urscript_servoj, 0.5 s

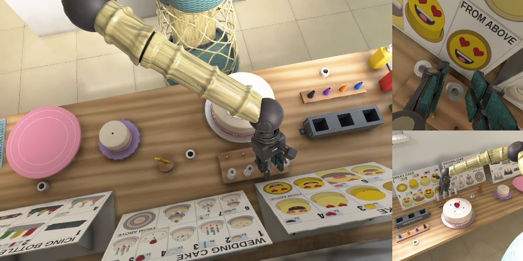R joints 115 18 54 83 -83 -48 48, 939 8 106, 43 10 -90, 26 -97 1, 37. Torso joints 544. Base. Camera 1046 -216 915, -33 3 -94, 25 97 -6
servoj([1.9990, 0.3071, 0.9399, 1.4491, -1.4403, -0.8461, 0.8457])
rq_move(170)
set_torso([0.544])
set_base([0.000, 0.000, 0.0000])

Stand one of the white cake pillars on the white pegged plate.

servoj([2.0001, 0.3070, 0.9400, 1.4488, -1.4382, -0.8467, 0.8445])
rq_move(254)
